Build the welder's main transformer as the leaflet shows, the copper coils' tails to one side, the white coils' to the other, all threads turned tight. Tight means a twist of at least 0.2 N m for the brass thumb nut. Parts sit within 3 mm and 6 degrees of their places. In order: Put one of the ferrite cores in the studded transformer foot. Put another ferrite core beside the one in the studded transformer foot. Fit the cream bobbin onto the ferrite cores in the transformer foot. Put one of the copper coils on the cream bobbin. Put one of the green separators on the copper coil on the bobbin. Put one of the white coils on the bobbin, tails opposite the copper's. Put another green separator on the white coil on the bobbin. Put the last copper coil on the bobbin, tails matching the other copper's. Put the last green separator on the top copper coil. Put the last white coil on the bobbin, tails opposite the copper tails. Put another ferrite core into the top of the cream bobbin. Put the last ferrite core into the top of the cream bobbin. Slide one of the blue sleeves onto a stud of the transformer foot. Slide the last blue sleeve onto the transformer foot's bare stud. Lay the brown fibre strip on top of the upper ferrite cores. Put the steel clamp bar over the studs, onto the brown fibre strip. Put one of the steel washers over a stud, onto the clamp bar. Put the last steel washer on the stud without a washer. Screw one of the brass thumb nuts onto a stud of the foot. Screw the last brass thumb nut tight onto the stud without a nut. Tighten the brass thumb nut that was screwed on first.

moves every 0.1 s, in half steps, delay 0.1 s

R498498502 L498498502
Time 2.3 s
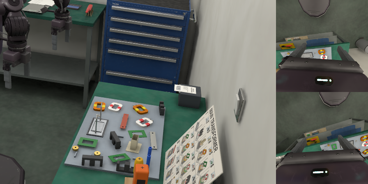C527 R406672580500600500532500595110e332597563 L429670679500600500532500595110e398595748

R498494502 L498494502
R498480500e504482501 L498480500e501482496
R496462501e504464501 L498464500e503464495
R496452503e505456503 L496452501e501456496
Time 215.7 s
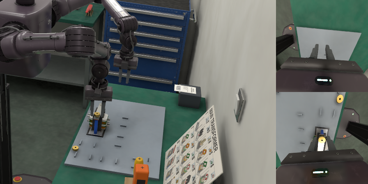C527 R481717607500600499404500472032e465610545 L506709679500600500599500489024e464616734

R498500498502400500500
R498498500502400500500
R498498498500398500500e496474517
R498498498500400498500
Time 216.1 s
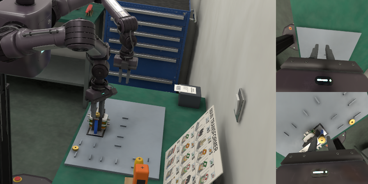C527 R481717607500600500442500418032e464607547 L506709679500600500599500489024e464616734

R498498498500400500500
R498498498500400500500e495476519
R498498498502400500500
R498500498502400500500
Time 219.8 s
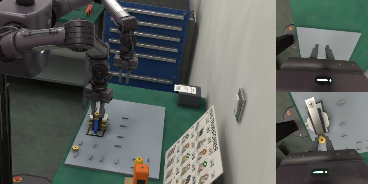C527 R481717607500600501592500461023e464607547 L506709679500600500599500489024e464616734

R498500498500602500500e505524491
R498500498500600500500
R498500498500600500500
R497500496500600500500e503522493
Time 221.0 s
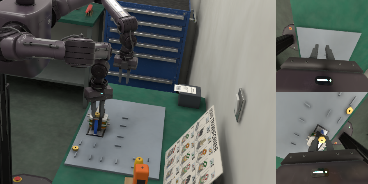C527 R481717608500600500408500460023e465619541 L506709679500600500599500489024e464616734

R497500496500602500500
R497500496500600500500e500500502
R497500496500600500500e501492504
R497500496500600500500
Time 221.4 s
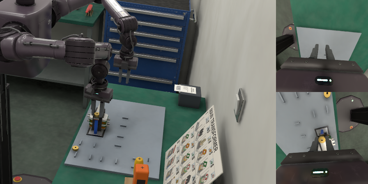C527 R481717608500600500407500536023e465619542 L506709679500600500599500489024e464616734

R497500496500602500500e501516496
R497500496500592500500e500498502
R495500497500574500500e501492506
R495500497500550500500
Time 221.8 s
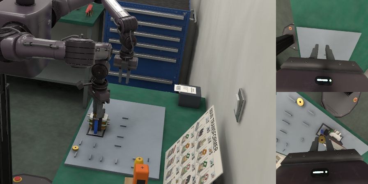C527 R481717607500600500453500588023e465620541 L506709679500600500599500489024e464616734

R495500497500522500500
hold
hold
R495500497500498500513
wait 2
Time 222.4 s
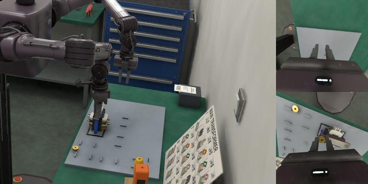C527 R481717607500600500468500595023e465620541 L506709679500600500599500489024e464616734

hold
hold
hold
R500494500
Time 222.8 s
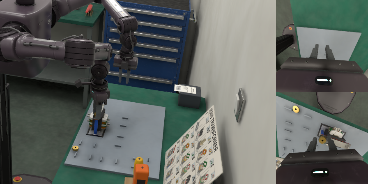C527 R481717607500600500468500595036e465620541 L506709678500600500599500489024e464616734

R498474500
R495454497500498500500e491472495
R490458485500488500500e486470488
R484476474500474500500e481470479
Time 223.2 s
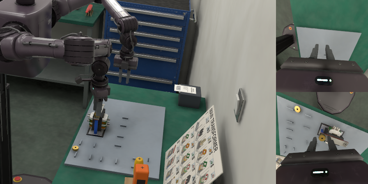C527 R481712607500600500467500594036e464616540 L506709679500600500599500489024e464616734

R475508453500456500500e477486465
R466534432500438500500e470502450
R458550421502424500500e463512439
R453556416502418500500e459520439
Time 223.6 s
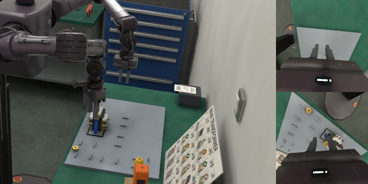C527 R475713597500600500438500579036e459613532 L506709679500600500599500489024e464616734

R453560416500416500500e454530434
R456558422500422500500e447554431
R465550440500442500500e453562444
R478540463500462500500e469548466
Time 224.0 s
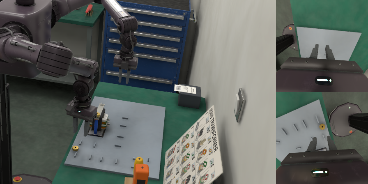C527 R466726579500600501404499528036e448621517 L506709678500600500599500489024e464616734

R489524483498482498500e490526489
Re500508498
R498498502500500500500
hold
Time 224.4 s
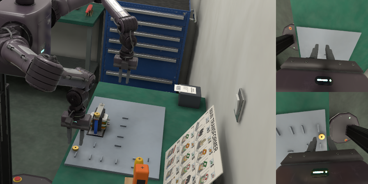C527 R463732574500600500401500511036e444627513 L506709678500600500599500489024e464616734

R500498500500500500500
R500498498500498500500
R498490500500492500500
R498482500500484500500
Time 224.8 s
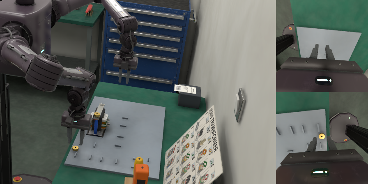C527 R463732574500600500401500511036e443627513 L506709678500600500599500489024e464616734

R498486500500470500500
R498496500500460500500
R498502500500456500500
R500506500500458500500
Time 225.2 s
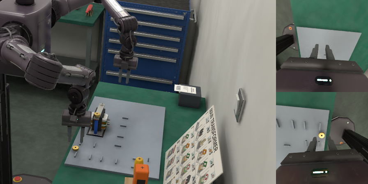C527 R463729574499600500401499490036e443626512 L506709678500600500599500489024e464616734

R500510500500464498500
R498510500500470498500
R498506500500484500500
hold
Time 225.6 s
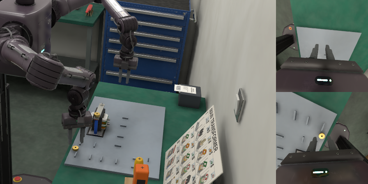C527 R463732574500600500408500461036e444626513 L506709678500600500599500489024e464616734

hold
R498498500500500500500
R498498500500496500500
R498500500500480500500
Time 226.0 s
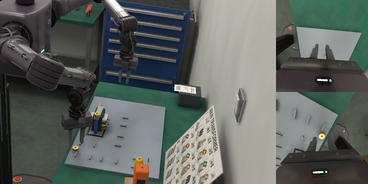C527 R463732574500600500408500460036e444626513 L506709678500600500599500489024e464616734

R498502500500462500500
R498502500500446500500
R498504500500440500500e497518496
R498508500502452500500
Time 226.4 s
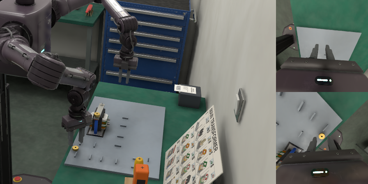C527 R464732575500600500430499428036e444628513 L506709678500600500599500489024e464616734

R498514498502470500500
R498518500500488498500
R496522501
R498524500500500500500
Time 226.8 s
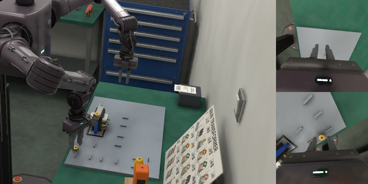C527 R463736575500600500441500420036e444630513 L506709678500600500599500489024e464616734

R498524500
hold
R498502498
hold
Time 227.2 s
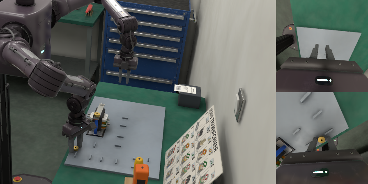C527 R463740575500600500441500419036e445632514 L506709678500600500599500489024e464616734

hold
hold
R500500500
R500500500500500500480
hold
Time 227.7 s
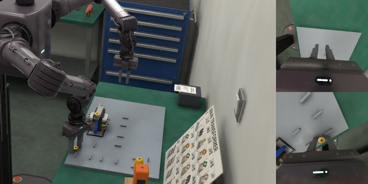C527 R463740574500600500441500419036e445632514 L506709678500600500599500489024e464616734

hold
hold
hold
hold
hold
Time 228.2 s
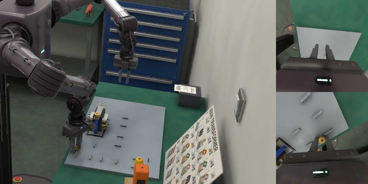C527 R463740574500600500441500419025e445632514 L506709678500600500599500489024e464616734

hold
R498484502
R498458502500498500500
R501436510500484500500
R505424523500460500500e510454513
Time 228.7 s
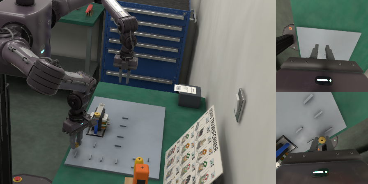C527 R464734575500600500443500418025e444630513 L506709678500600500599500489024e464616734

R509430535500440500500e524452527
R515444544500426500500
R515460548500418500500
R516470552500414500500
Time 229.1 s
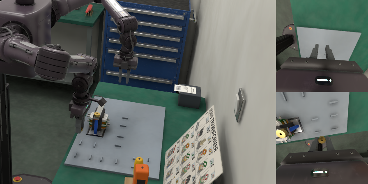C527 R467720583500600500488500401025e448621518 L506709678500600500599500489024e464616734

R515474550500414500500e535472547
R515476550500414500500e534474550
R515478550502414500500e527472549
R515478550502414500500e525474549
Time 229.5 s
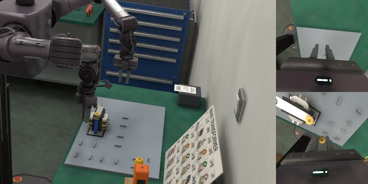C527 R470714595499600500552500415025e456615528 L506709678500600500599500489024e464616734

R515478548500414500500e523478549
R515476548500414500500e519476550
R515476550502414500500e515476550
R515476550502414500500e514474551
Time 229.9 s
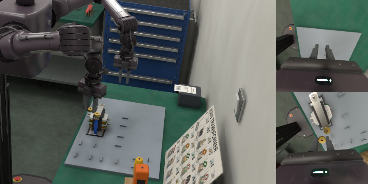C527 R474710606499600500594500465025e461609540 L506709679500600500599500489024e464616734

R515478548502414498500
R515478548502414498500
R515478548500414500500
R515478548500414500500
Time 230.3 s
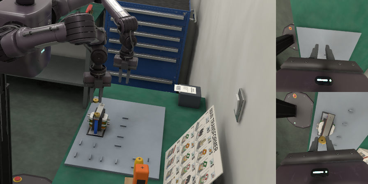C527 R478705618500600500595500531025e464603551 L506709679500600500599500489024e464616734

R515482548500414500500
R515490548500414500500
R514504542502422500500
R511522535502434500500e503498550
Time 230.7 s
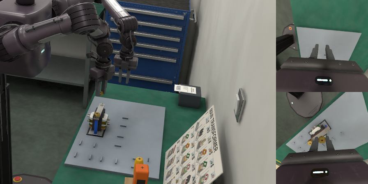C527 R482702629500600500556500583025e464598563 L506709679500600500599500489024e464616734

R506536525502452500500
R502544514502474498500
R501538504500490498500
R500516498500496500500
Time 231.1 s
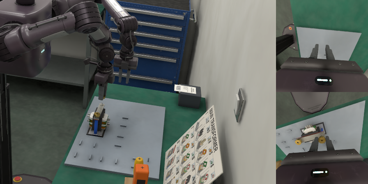C527 R484711634500600500529500596025e466601573 L506709679500600500599500489024e464616734

R498502498
R496498499
hold
hold
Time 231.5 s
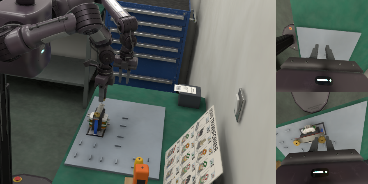C527 R484712634500600500528500596025e466601573 L506709679500600500599500489024e464616734

R496506499
R496514499
R496516499
R498512498
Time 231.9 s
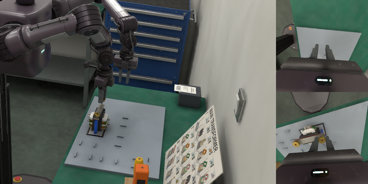C527 R484714634500600500528500596025e467603573 L506709679500600500599500489024e464616734

R498510498
R498510498
hold
R498500498
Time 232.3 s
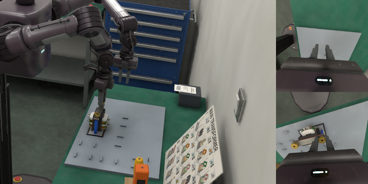C527 R484716634500600500528500596025e468604574 L506709679500600500599500489024e464616734

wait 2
R498500498500526500500
R498500498500554500500
R498500500500576500500
R498500500500592500500
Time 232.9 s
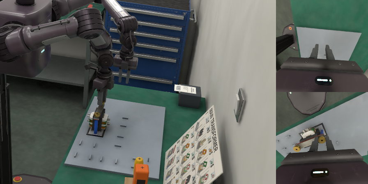C527 R484716634500600500553500585025e469607572 L506709679500600500599500489024e464616734

R498500500500600500500
R498500500500602500500
R498500500500600500500
R498500500500600500500
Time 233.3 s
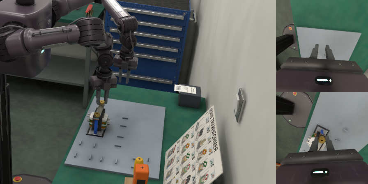C527 R484717634500600500597500524025e471614569 L506709679500600500599500489024e464616734

R498500500500600500500
R498500500502602500500
R500500500502600500500e502512498
R500500498500600500500e500500502
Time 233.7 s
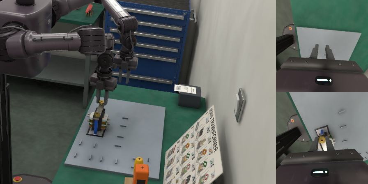C527 R484717634500600500591500458025e472619567 L506709679500600500599500489024e464616734

R500500498500600500500e500500502
R500500498500600500500e500500502
R500500498500600498500e500500502
R500500498500602498500e500502502
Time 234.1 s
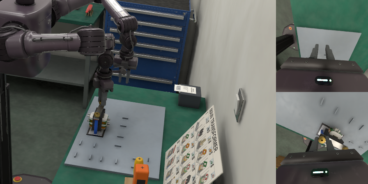C527 R484717634500600500536500407025e472619567 L506709679500600500599500489024e464616734

R498500498500602500500e501506504
R498500498500600500500e500500500
R498500498500600500500e500502502
R498500498500600500500e500500502
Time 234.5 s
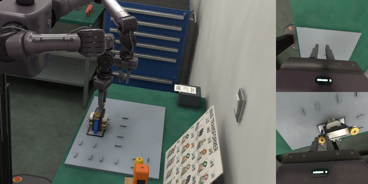C527 R484717634500600500460500408025e472619567 L506709679500600500599500489024e464616734

R498500498500600500500e500502502
R498500498500602500500e500500502
R498500498500602500500
R498500498500600500500e500500502
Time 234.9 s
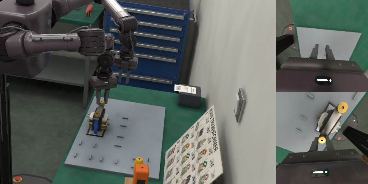C527 R484717634500600500407500462025e472619566 L506709679500600500599500489024e464616734

R498500498500600500500e500500502
R498500498500600500500e499494506
R498500498500602500500
R498500498500598500500e501504504
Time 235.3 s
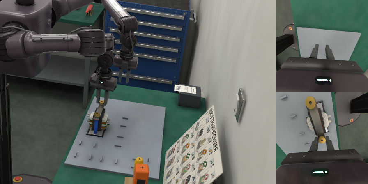C527 R484717634500600500407500537025e472619567 L506709679500600500599500489024e464616734

R498500498500582500500e499494506
R498500498500564500500
R498500498500536500500
R498500498500512500500
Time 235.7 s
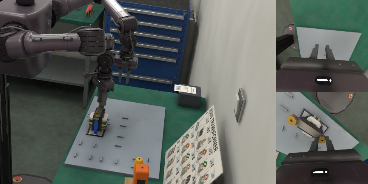C527 R484717634500600500447500585025e472619567 L506709679500600500599500489024e464616734

hold
hold
R498500498500500500510
R498500498500500500507
hold
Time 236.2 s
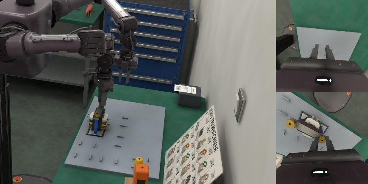C527 R484717634500600500452500588025e472620566 L506709679500600500599500489024e464616734

hold
hold
hold
R498498498500486500500
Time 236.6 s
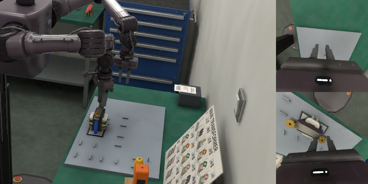C527 R484717634500600500452500588032e472620566 L506709679500600500599500489024e464616734

R498498498500462500500
R498498498502436500500e497480507
R498498498502414500500
R498498498500402500500
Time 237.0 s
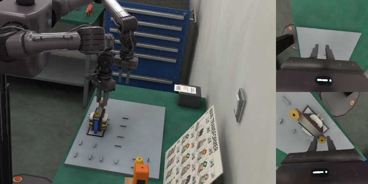C527 R484717634500600500424500565032e472618567 L506709679500600500599500489024e464616734

R498498500500400500500e492468517
R500498498500400498500
R500498498500400498500
R498498498500400500500
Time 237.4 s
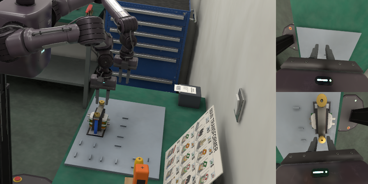C527 R484717634500600500401500484032e470609571 L506709679500600500599500489024e464616734

R496498499500400500500e489470520
R498500498500400500500
R498498498500400500500
R498498498500400500500e487470522
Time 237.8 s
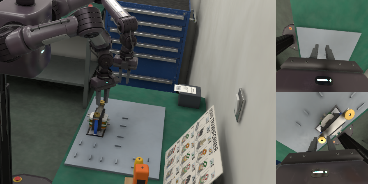C527 R484717634500600500433500426032e468604574 L506709679500600500599500489024e464616734

R498498498502400500500
R498498498500400500500
R498500498500400500500e492488515
R498500498500398500500e499498504
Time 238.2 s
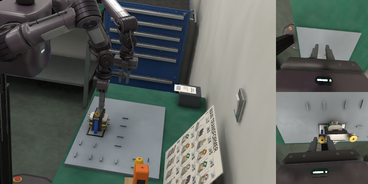C527 R484717634500600500504499400032e465598579 L506709679500600500599500489024e464616734

R498498498500398500500e500502500
R498498498500400500500e502504498
R498498498500400500500e502502500
R498498498500400500500e500500502
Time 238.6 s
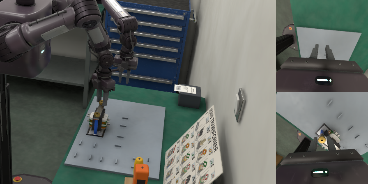C527 R484717634500600500579500439032e464597579 L506709679500600500599500489024e464616734

R498498498500400500500e502504502
R498498498500400500500e502504500
R498498498500400500500e500502502
R498500498500400500500e502504500
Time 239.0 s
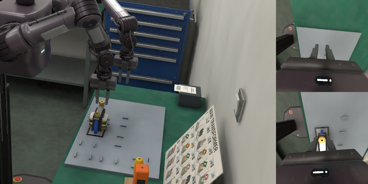C527 R484717634500600500600500502032e464597579 L506709679500600500599500489024e464616734

R498500498500400502500e501500504
R498498498500400502500e501500504
R498498498500398500500e504506497
R498498498502408500500
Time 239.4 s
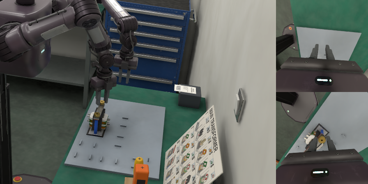C527 R484717634500600500570500571032e464597579 L506709679500600500599500489024e464616734

R498498498500426500500
R498498498500450500500
R498500498500478500500
hold
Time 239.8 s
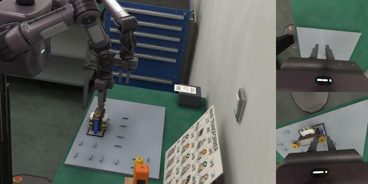C527 R484717634500600500528500596032e463595581 L506709679500600500599500489024e464616734

hold
R498498498500500500468
hold
hold
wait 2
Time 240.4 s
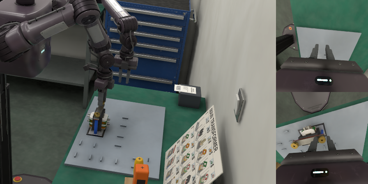C527 R484717634500600500528500596032e463595581 L506709679500600500599500489024e464616734

hold
R498498498502506500500
R498498498502526500500
R498498498500552498500
